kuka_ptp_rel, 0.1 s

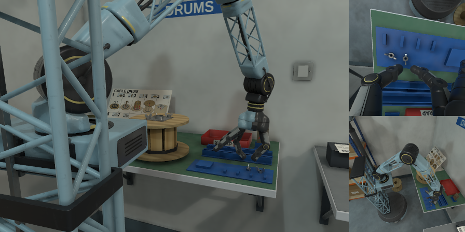R joints 38 44 3 105 2 34 -126, 590 -360 886, -1 8 -100, 1 100 8, 17, tips 0 -21 176, 30 124 157, 0 19 178, -30 125 157. Torso joints 564. Base. Camera -392 -371 1231, 93 30 -20, 30 -95 -1

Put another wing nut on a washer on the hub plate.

PTP_REL {A1 0.11, A2 0.07, A3 0.09, A4 -0.06, A5 -0.02, A6 0.07, A7 -0.23}
GRIP(17.2)
